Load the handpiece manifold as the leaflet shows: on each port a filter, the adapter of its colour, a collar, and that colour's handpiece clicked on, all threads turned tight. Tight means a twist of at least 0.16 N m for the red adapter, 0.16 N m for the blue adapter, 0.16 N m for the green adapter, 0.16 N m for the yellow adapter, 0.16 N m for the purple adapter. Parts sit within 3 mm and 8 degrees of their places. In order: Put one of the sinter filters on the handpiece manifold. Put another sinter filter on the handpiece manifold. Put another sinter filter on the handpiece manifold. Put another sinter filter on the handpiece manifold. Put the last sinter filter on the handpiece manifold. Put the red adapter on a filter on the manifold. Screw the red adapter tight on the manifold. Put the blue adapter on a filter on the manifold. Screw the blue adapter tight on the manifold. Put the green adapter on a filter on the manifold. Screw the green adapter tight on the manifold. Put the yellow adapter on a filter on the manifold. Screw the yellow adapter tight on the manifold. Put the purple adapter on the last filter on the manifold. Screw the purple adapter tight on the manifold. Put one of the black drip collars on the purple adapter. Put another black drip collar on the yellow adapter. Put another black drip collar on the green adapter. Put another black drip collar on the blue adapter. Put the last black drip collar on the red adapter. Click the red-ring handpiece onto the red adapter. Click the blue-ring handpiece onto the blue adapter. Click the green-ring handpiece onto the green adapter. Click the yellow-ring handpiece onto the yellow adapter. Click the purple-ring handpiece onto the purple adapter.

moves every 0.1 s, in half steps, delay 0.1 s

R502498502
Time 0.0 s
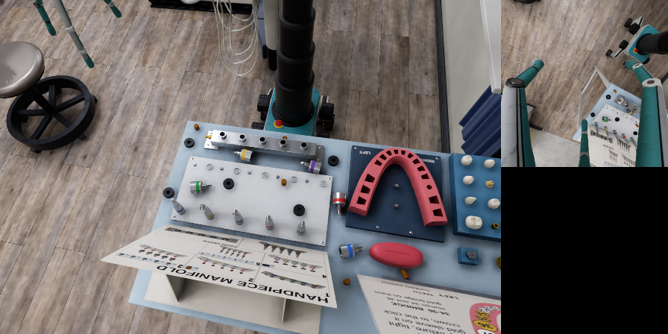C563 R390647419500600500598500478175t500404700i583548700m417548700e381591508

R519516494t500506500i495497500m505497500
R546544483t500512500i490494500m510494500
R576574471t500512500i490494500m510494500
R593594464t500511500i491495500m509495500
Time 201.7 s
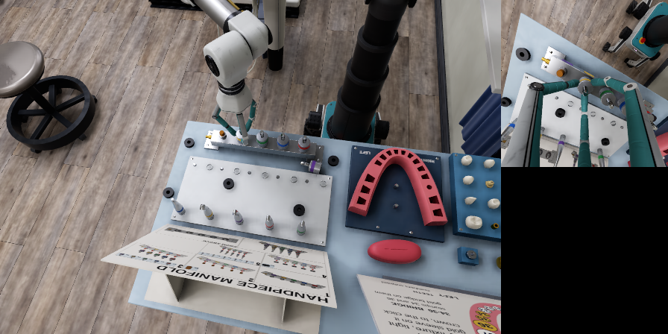C563 R480705379500600500598500479026t500482699i518510699m483510699e447625465

R502498502500590500500t500520493i474485489m525485489
R505498503500622500500t500520493i473485489m526484489
R505498503500634500500t500521492i472484488
R504498501500636500500i471484488m527484488
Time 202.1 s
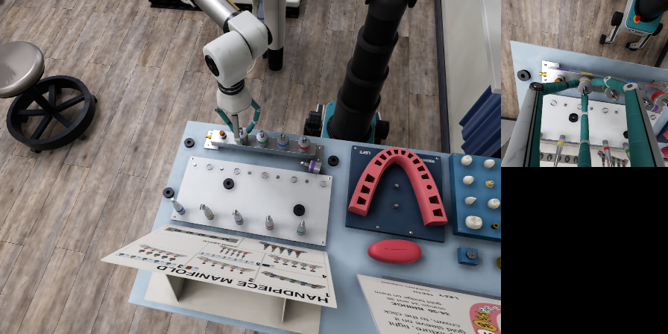C563 R480705379500600500580500440025t500483699i518510699m484510699e448626465

R504498501500638500500t500523492i470483487m529483487
R506498501500638500500t500523491i469483486m530482486
R506498501500638500500t500526490i466481484m532481484
R506498499500636500500
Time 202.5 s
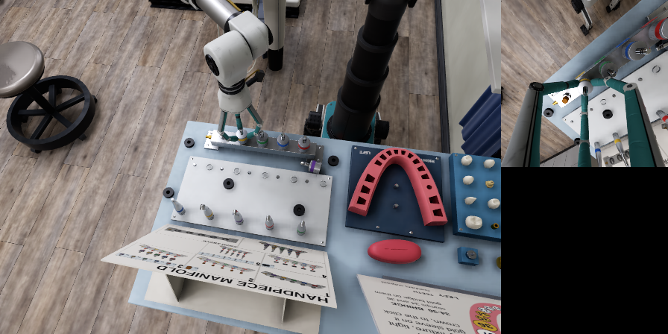C563 R480705380500600500519500402025t500483699i517510699m484510699e449630466

R506498499500632500500t500525490
R504498499500606500500
R504498499500576500500
R504496499500554500500
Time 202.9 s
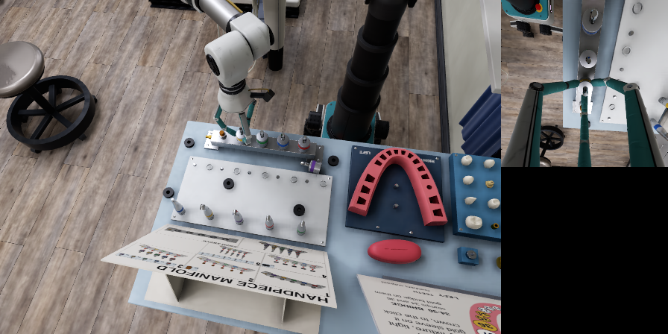C563 R481705380500600500435500424024t500483698i517511699m483510699e452635466

R504496499500546500500
R504496499500546500500
R502496500500546500500
R502496500500546502500
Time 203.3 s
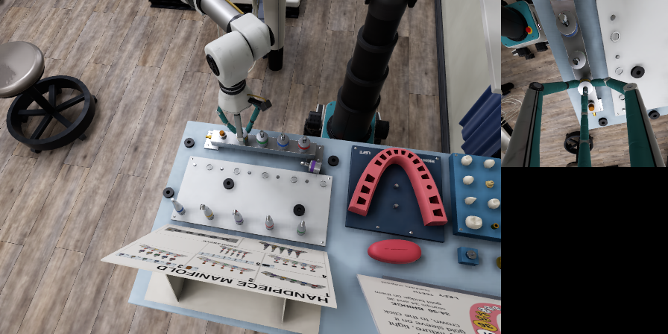C563 R481705380501600500415501448024t500483698i517511699m483510699e453637467

R502496500500544502500
R502496500500544500500
R502498500498544500500
R502498500498546500500
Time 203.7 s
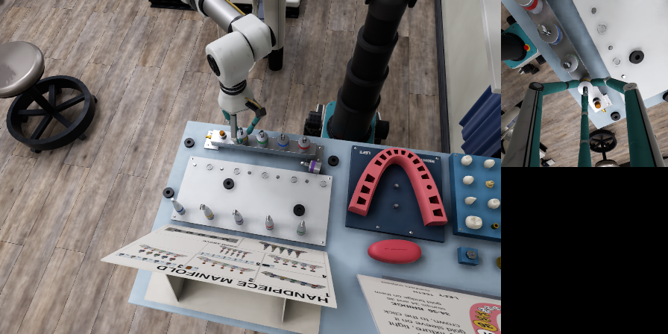C563 R481705380500600500404500473024t500483698i517510699m484510699e454639467

R504496497500546500500t500525491i465483484m532480485
R504496497500546500500
R502496498500544500500i464485484m530477485e504506501
R502496498498536500500
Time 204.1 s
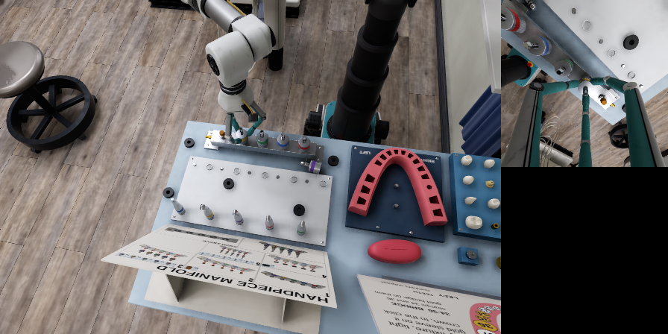C563 R481705380500600500400500501025t500483698i519508699m485512698e456642467

R502496498500526500500i463487484m529475485
R502496498500520500500
R502498502500496500500i462488484m528474485
hold
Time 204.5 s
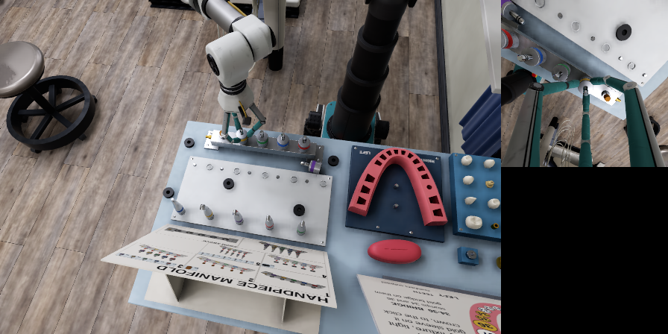C563 R481705380500600500402500519025t500483698i519508699m486513698e456643467

Ri461489484
hold
hold
Rt500517494i473490490m521482490
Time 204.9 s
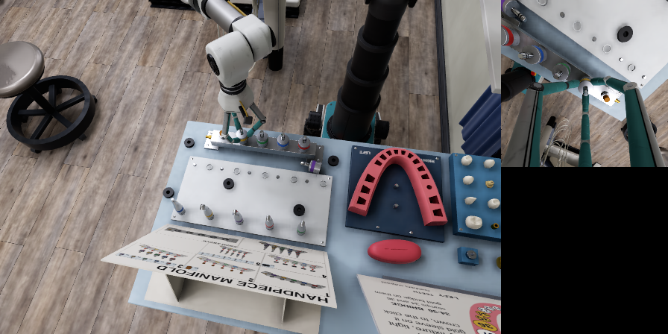C563 R481705380500600500401500514025t500483698i518509699m485512698e456642467

R502498502500500500500t500505499i492497498m506494498
Rt500499500i501500500m499500500
Rt500499500i501501500m499501500
Rt500498500i501501500m498501500
R502496500i501501500
R502484500t500499500
R504470499t500498500i501501500m498501500
R510444498500488500500t500491500i506504500m492503500e484472491
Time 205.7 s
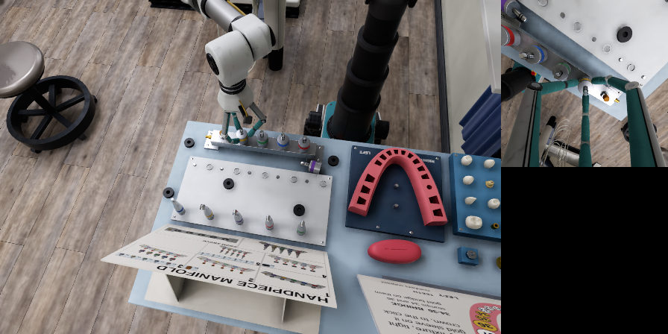C563 R481704379500600500401500514032t500479699i522511699m482513699e456642467

R517428495502470498500t500491500i505504500e473452479
R533432483501434494500e477454464
R548452472502400487500t500497500i501502500m497500500e487468452
R559474466501376485500e493472442
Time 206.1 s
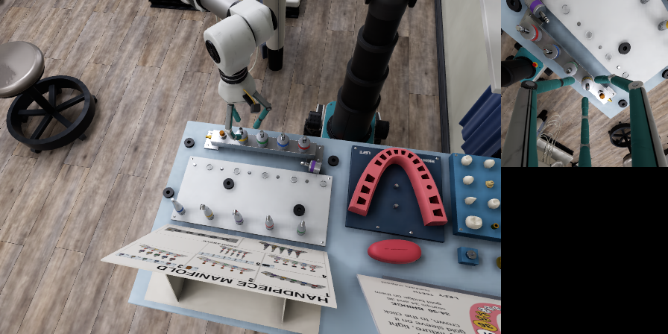C563 R485693378502600501401502489047t500470699i527515699m475516699e453636463

R562484463499368484500t500499501m499499501e499482441
R562492463496368480500
R562496463492368479500
R560498464490368478500
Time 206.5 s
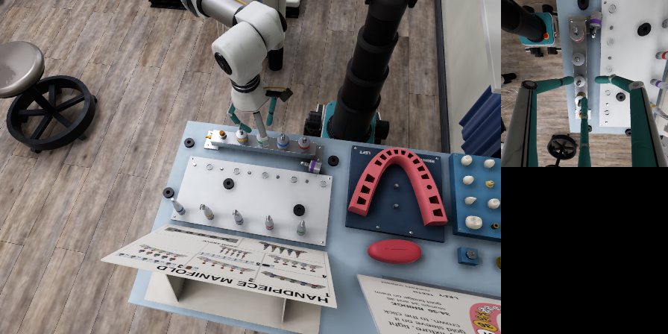C563 R496691371511599505439511421049t500469700i527515699m473515700e453634452

R562502463486368478500
R564506463483368477500
R562512463481368475500
R562522463479370474500
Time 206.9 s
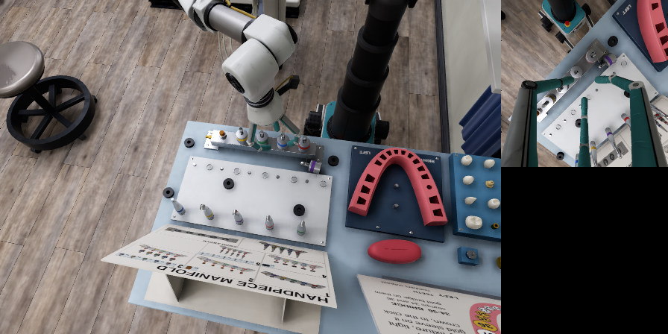C563 R507692365519598509517506402049t500469700i527515699m473515700e457636442

R563532465476370472500
R562544463472372471500
R561556466470376471500
R556566473473396475500
